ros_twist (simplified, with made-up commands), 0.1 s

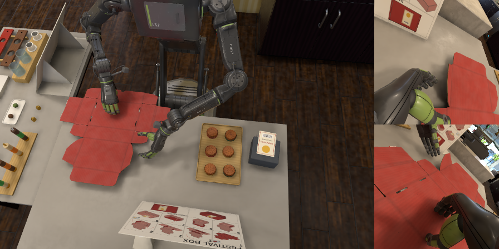R 340 -253 798, 5 2 -100, 96 27 5, 52, tips 15 13 124, 21 80 125, 4 80 125, -12 81 122, -27 83 109. L 551 -72 851, -5 -88 -47, -87 -19 45, 78, tips 15 0 125, 21 -93 126, 4 -94 125, -12 -94 122, -27 -91 108. Base. Camera 973 244 2011, -43 -9 -90, -14 99 -4

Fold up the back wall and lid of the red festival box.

right_twist: {linear: {x: -0.010, y: 0.003, z: 0.001}, angular: {x: 0.00, y: -0.46, z: 0.00}}
right_gripper: {position: 0.052}
right_thumb: {thumb_x: 0.000, thumb_y: 0.000, thumb_z: 0.000}
right_index: {index_x: 0.000, index_y: 0.000, index_z: 0.000}
right_middle: {middle_x: 0.000, middle_y: 0.000, middle_z: 0.000}
right_ring: {ring_x: 0.000, ring_y: 0.000, ring_z: 0.000}
right_little: {little_x: 0.000, little_y: 0.000, little_z: 0.000}
left_twist: {linear: {x: -0.004, y: -0.003, z: 0.003}, angular: {x: 0.00, y: 0.00, z: 0.00}}
left_gripper: {position: 0.079}
left_thumb: {thumb_x: 0.000, thumb_y: 0.000, thumb_z: 0.000}
left_index: {index_x: 0.000, index_y: 0.000, index_z: 0.000}
left_middle: {middle_x: 0.000, middle_y: 0.000, middle_z: 0.000}
left_ring: {ring_x: 0.000, ring_y: 0.000, ring_z: 0.000}
left_little: {little_x: 0.000, little_y: 0.000, little_z: 0.000}
cmd_vel: {linear: {x: 0.000, y: 0.000}, angular: {z: 0.00}}
